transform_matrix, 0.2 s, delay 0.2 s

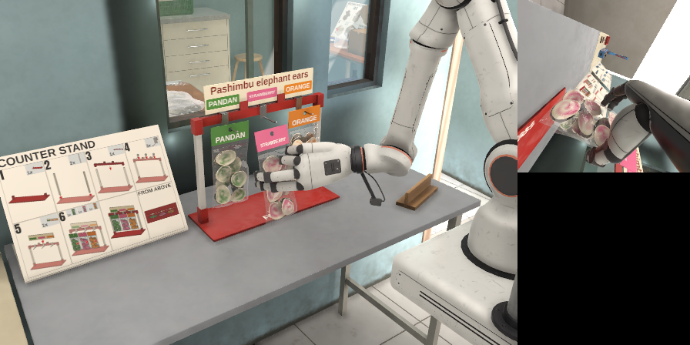R 589 161 185, 94 21 -27, -20 98 9, 108, tips 20 0 176, 34 129 178, 9 129 178, -14 61 79, -31 59 72. Base. Camera -327 810 722, 76 -49 -43, -54 -84 -1
matrix: -0.287 -0.197 0.937 0.589 0.029 0.976 0.214 0.161 -0.957 0.089 -0.275 0.185; gripper: 0.108; thumb: 0.020 0.000 0.176; index: 0.034 0.129 0.178; middle: 0.009 0.129 0.178; ring: -0.014 0.061 0.079; little: -0.031 0.059 0.072
base: 0.000 0.000 0.000

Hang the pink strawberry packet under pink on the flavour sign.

matrix: -0.047 -0.051 0.998 0.637 0.022 0.998 0.052 0.113 -0.999 0.024 -0.045 0.183; gripper: 0.093; thumb: 0.022 0.019 0.177; index: 0.033 0.119 0.179; middle: 0.008 0.122 0.178; little: -0.030 0.059 0.072
